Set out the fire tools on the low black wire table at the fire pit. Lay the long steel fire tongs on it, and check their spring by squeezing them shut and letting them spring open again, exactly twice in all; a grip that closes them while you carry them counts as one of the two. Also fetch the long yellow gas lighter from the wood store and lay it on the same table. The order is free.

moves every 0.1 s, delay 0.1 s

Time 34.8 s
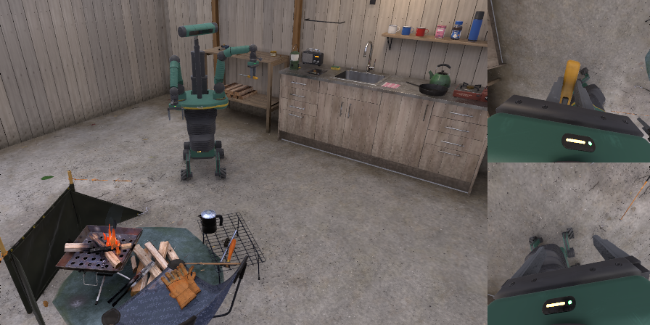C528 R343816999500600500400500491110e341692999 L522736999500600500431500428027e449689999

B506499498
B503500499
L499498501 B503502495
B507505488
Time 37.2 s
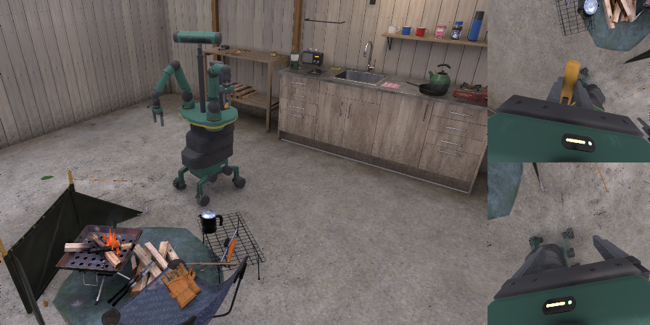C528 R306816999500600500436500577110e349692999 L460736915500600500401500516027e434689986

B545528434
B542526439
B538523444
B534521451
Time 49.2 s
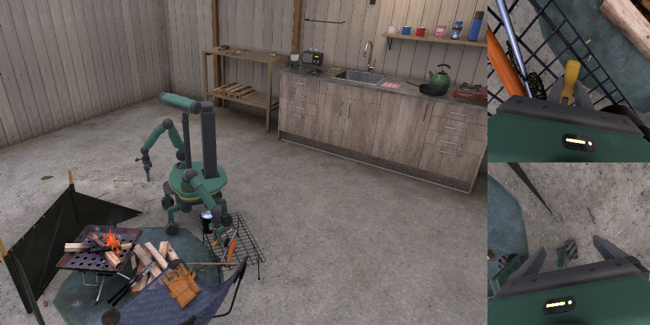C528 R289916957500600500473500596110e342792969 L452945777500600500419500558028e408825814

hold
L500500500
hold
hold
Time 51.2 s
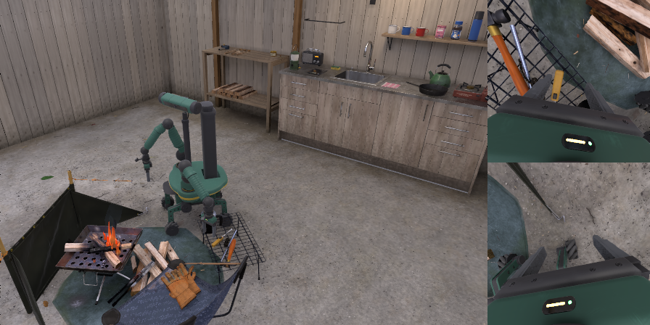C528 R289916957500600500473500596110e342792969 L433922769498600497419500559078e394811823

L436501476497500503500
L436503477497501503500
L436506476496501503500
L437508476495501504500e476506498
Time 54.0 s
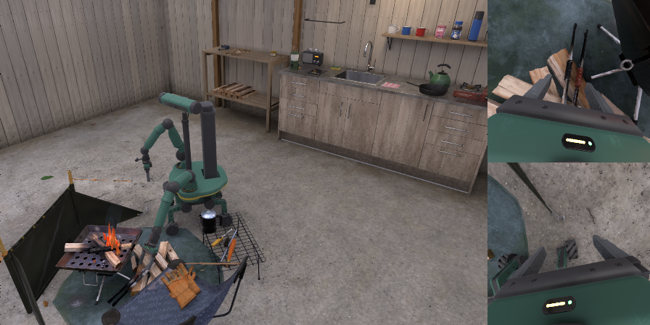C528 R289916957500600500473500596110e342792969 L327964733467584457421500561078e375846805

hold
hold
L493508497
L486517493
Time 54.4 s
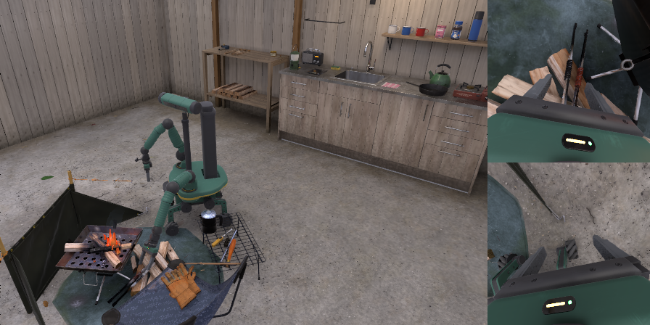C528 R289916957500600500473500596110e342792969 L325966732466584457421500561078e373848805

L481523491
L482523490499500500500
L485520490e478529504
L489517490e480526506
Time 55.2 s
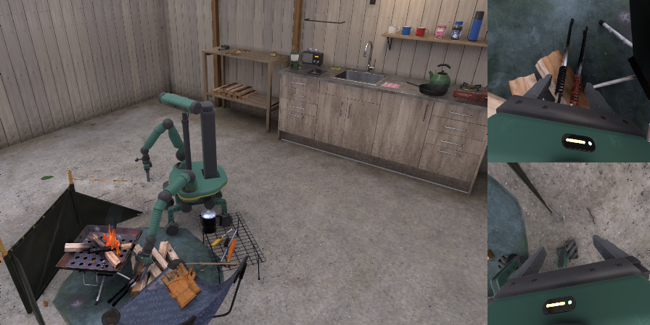C528 R289916957500600500473500596110e342792969 L315980725466584457421500562078e356871809

L496508494
hold
hold
L500500500500500500460
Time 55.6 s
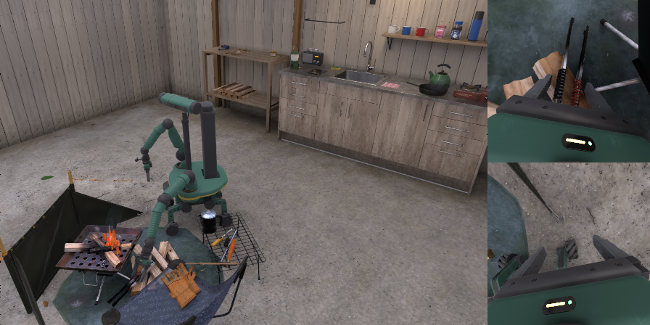C528 R289916957500600500473500596110e342792969 L314982723466584456421500561078e356875810

L500500500500500500460
L500500500500500500460
L500500500500500500460
L500500500500500500490
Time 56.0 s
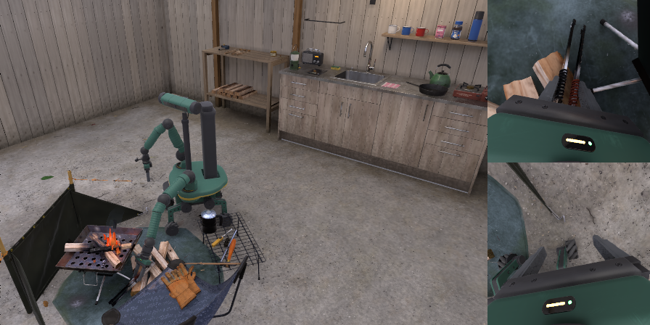C528 R289916957500600500473500596110e342792969 L314982723466583456421500561032e356875810

L500500500500500500490
L500501500500500500490
L501501500500500500490
L500500500500500500490
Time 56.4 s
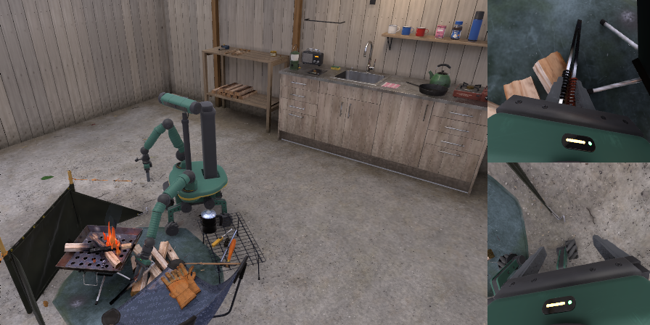C528 R289916957500600500473500596110e342792969 L314982723466583456421501561028e356875810

L500500500500500500490
L500500500500500500490
hold
hold
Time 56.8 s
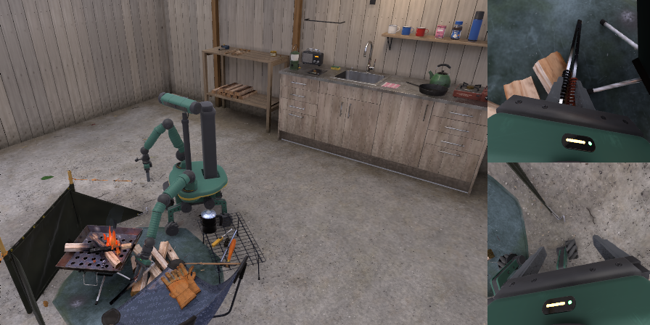C528 R289916957500600500473500596110e342792969 L314982723466583456421501562028e356875810

L508491502
L515480505
L519471506
L522469508501499501500
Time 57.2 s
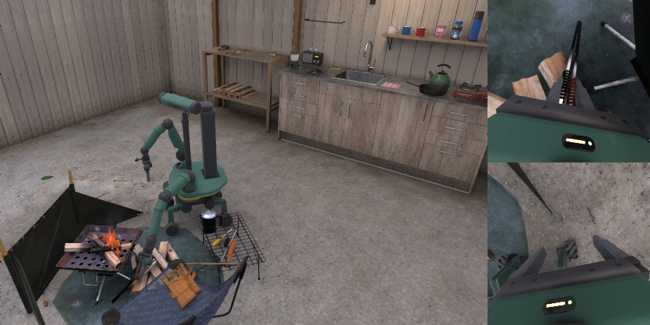C528 R289916957500600500473500596110e342792969 L321974725467583456421501561028e361863807

L529464509500498501500
L535459510499496502500
L539455511498495502500
L540452512498496502500
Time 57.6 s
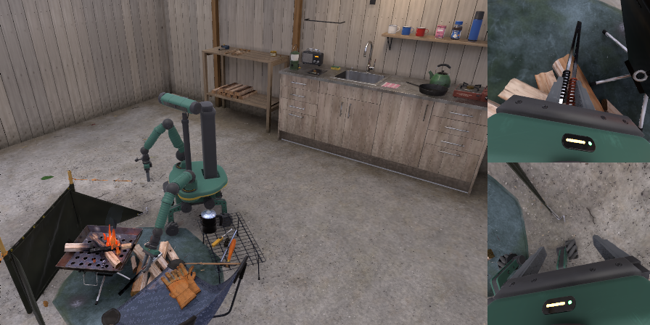C528 R289916957500600500473500596110e342792969 L333959729468582453418500557028e383844804

L539453511498496502500
L537457510498496502500e552469516
L528468507498497502500e538479514
L519478504499498502500
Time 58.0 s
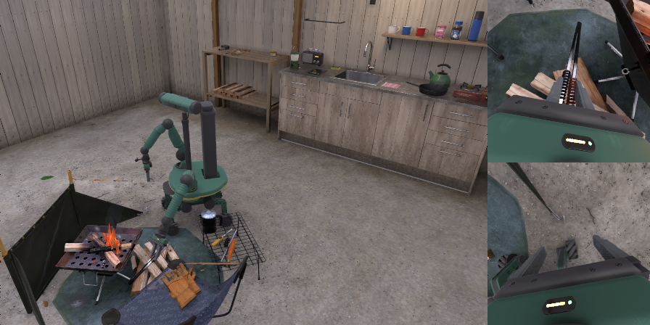C528 R289916957500600500473500596110e342792969 L348942734468580448415500552028e404831810

L509490502
hold
hold
L500499499
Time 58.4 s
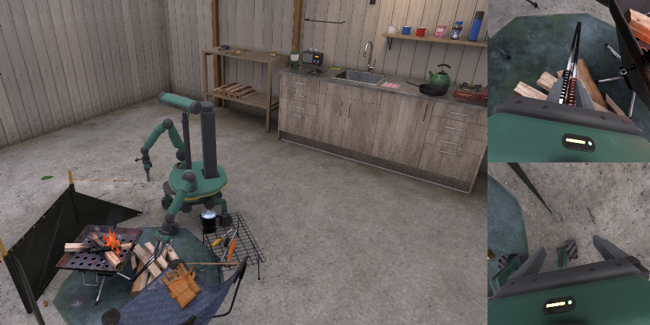C528 R289916957500600500473500596110e342792969 L350939734468579448414499552028e405829812

L501497500499499500500
L508490503498498500500
L516480507498496501500
L527467511497494501500
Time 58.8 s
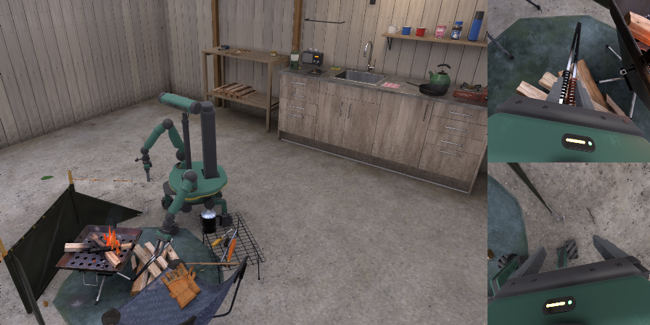C528 R289916957500600500473500596110e342792969 L354935736470578446413500549028e410826814

L535457514497492501500
L540452516496491502500
L542451517496491502500e519463546
L543451518496491501500e512464550
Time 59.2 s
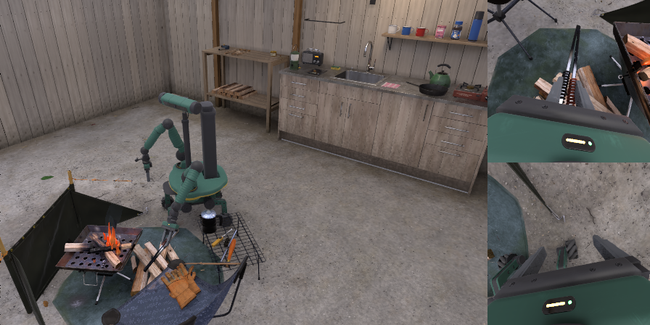C528 R289916957500600500473500596110e342792969 L372913744476574437407500536028e420811831

L540454517497491501500e503466550
L529469513498493501500
L517484507498496500500
L511491504499498500500
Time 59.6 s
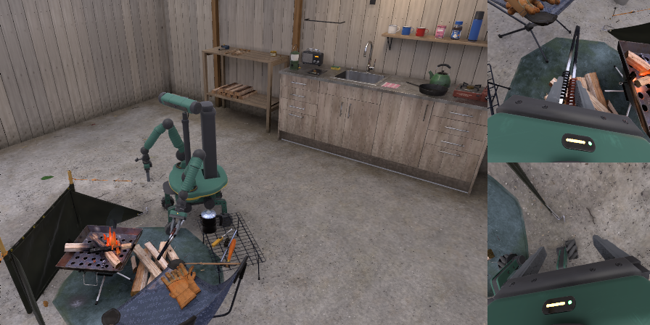C528 R289916957500600500473500596110e342792969 L383902749481572433404501528028e420801846

L510491503499498501500
L510491503499498501500e495493511
L510491503499498500500e489491511
L511491503499498500500e486490511
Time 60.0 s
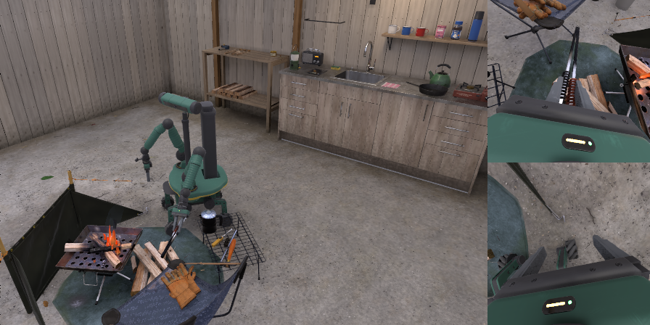C528 R289916957500600500473500596110e342792969 L387898750482571432403500525028e418798851

L511492504499497500500e486491511
L510492504499497500500e486492511
L511492504499498500500e487493510
L513494504499498500500e488494510
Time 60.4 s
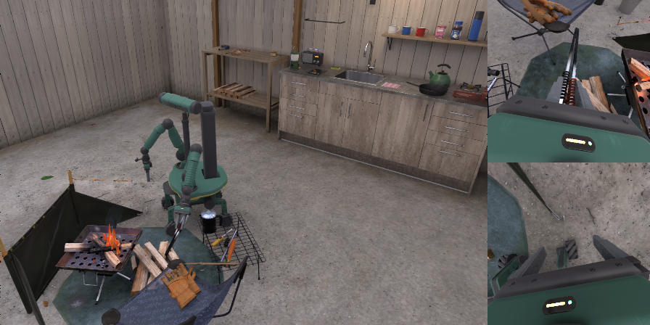C528 R289916957500600500473500596110e342792969 L392895752485570430402501522028e412794856

L513494505499497500500e488494509
L512494505e488495509
L512494505500498500500e489495508
L512495505500498501500e490496507
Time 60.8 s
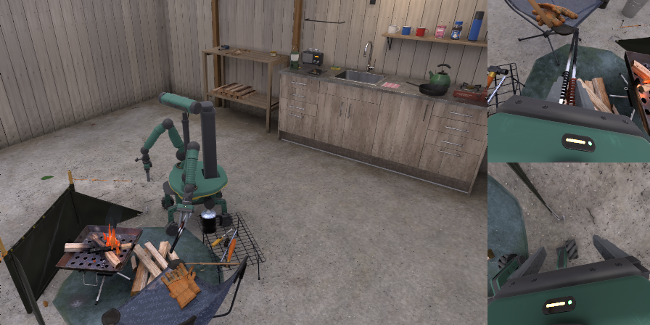C528 R289916957500600500473500596110e342792969 L397893754487569429402501519028e408792859

L512494504499497501500e490496508
L512494504e491497508
L513494505499498500500e492497508
L526493510499496500500e489496510
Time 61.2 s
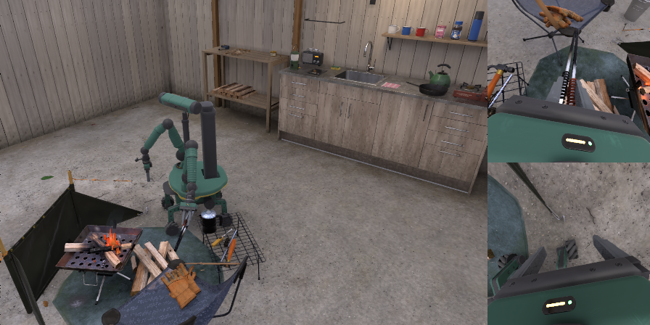C528 R289916957500600500473500596110e342792969 L403890757489568428401500516028e404791862

L544491517500493500500e486495513
L557492522500492500500e489497512
L562497524500492500500e497499507
L563501523500492499500e504501501
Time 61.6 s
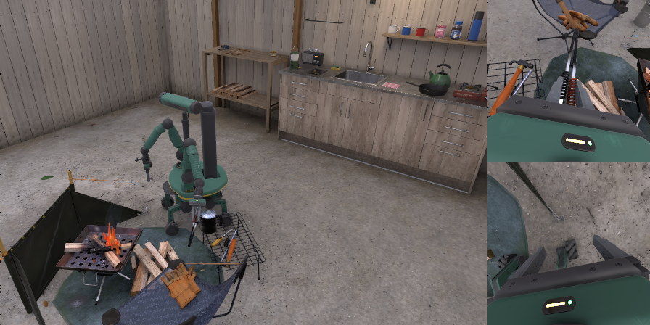C528 R289916957500600500473500596110e342792969 L425888765495568427400500506028e401790867

L563504523500492499500e508502496
L563505523500492500500e511503492
L563505523500491500500e513504489
L563505524500491499500e514505486
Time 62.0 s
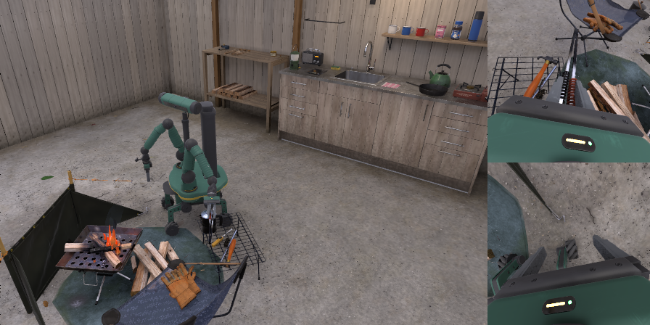C528 R289916957500600500473500596110e342792969 L454890777504568427400499493028e406791864

L563505524500491499500e517507484
L563507524500491499500e520510480
L563510525500491499500e524513480
L558518525500492499500e527518476
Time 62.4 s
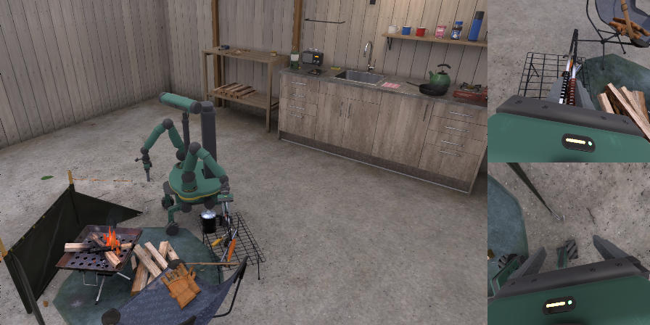C528 R289916957500600500473500596110e342792969 L481894787513568428402500482028e414795855

L552528526500492500500e530524471
L543540525500493500500e533529469
L533549524500494499500e534536468
L526555523500495499500e534541470
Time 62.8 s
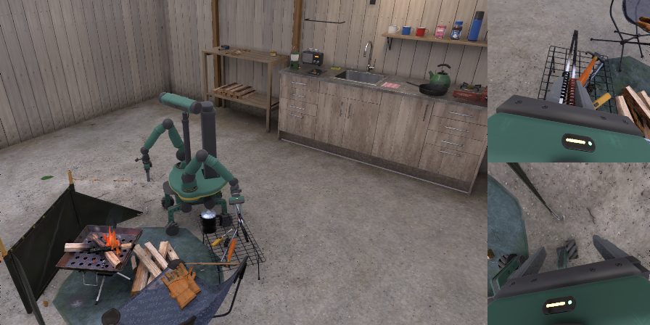C528 R289916957500600500473500596110e342792969 L496909797518568429403499475028e428807843

L521559522500495499500e533546472
L515558517e529550474
L508556509e523549477
L503545503501499500500
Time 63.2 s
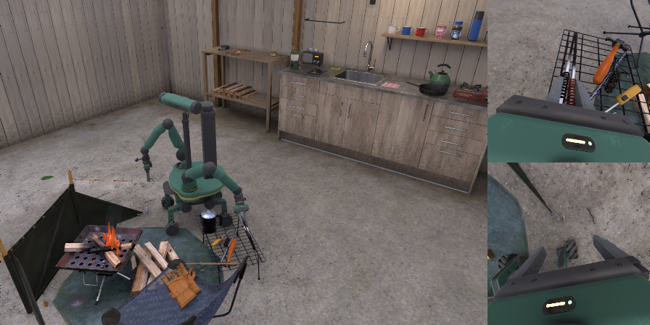C528 R289916957500600500473500596110e342792969 L503933804521568430404500471028e441828832

L500531500
L498520500500499500500
L498514500e503515494
L499510500
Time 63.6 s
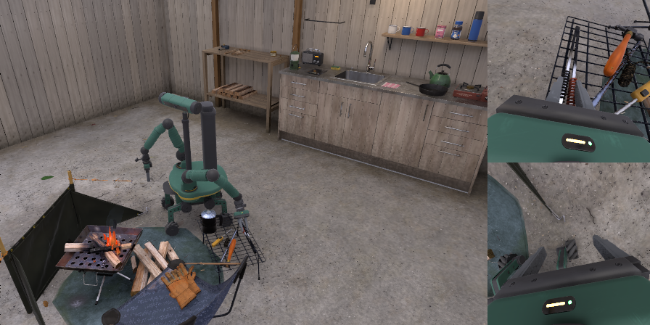C528 R289916957500600500473500596110e342792969 L503943804522567430405500470028e444837829

L499505500502500500539
hold
hold
hold
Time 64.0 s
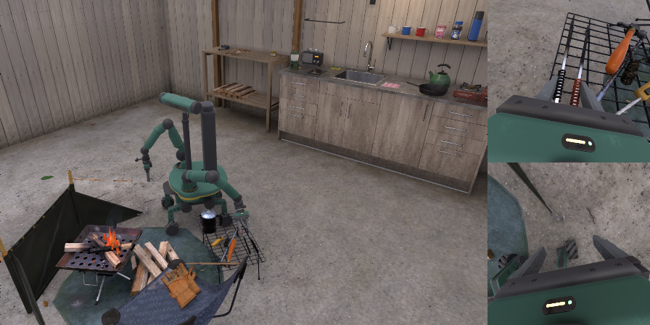C528 R289916957500600500473500596110e342792969 L503944804522568430405500470066e444838828

L500500499
hold
hold
hold
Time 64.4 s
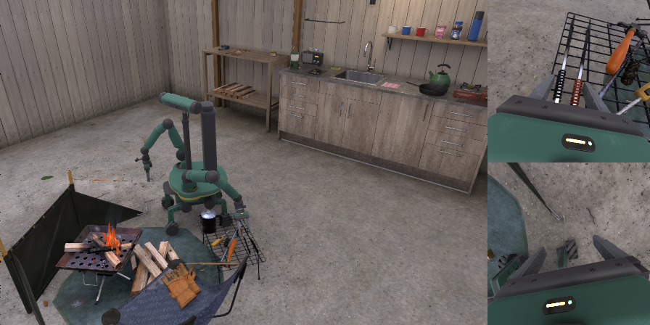C528 R289916957500600500473500596110e342792969 L503945804522568431405500470067e444838828

hold
hold
L500499500
hold
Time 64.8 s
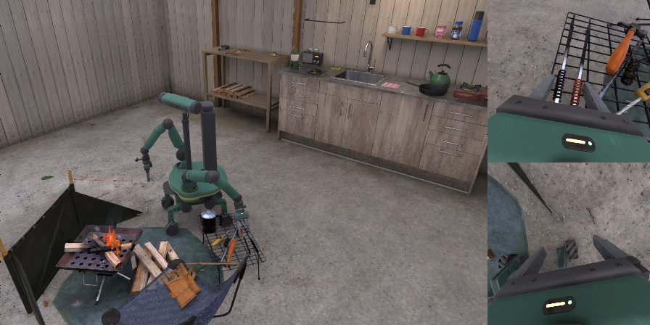C528 R289916957500600500473500596110e342792969 L503944804522568431405500470067e444837828

hold
L499500499500500500460
L499500499500500500460
L500500500500500500460
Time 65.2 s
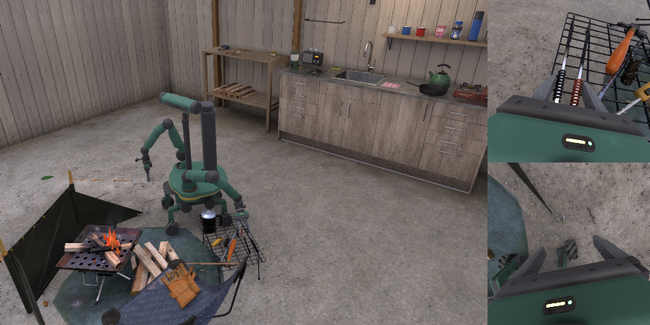C528 R289916957500600500473500596110e342792969 L503944804522568431405500470046e444837828

L500500500500500500460
L500500500500500500490
L499500500500500500490
L500500500500500500490
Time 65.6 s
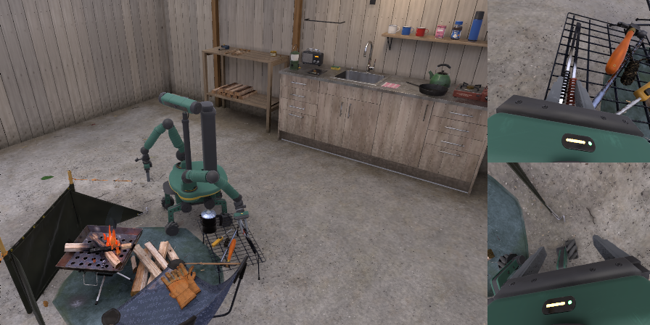C528 R289916957500600500473500596110e342792969 L503944804522568430405500470028e444837828

L500500500500500500490
hold
hold
L500500499500500500539
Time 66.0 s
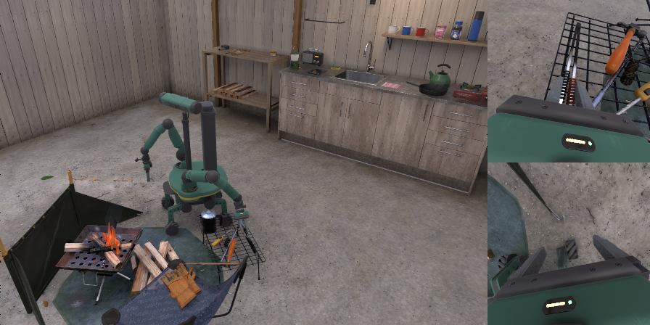C528 R289916957500600500473500596110e342792969 L503944804522568430405500470028e444837828

hold
hold
L500499500
hold
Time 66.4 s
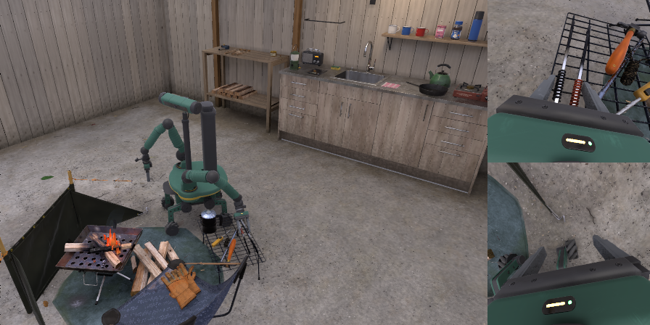C528 R289916957500600500473500596110e342792969 L503944804522568430405500470067e444837828

hold
L499497501
L498485505
L497470509500500500533
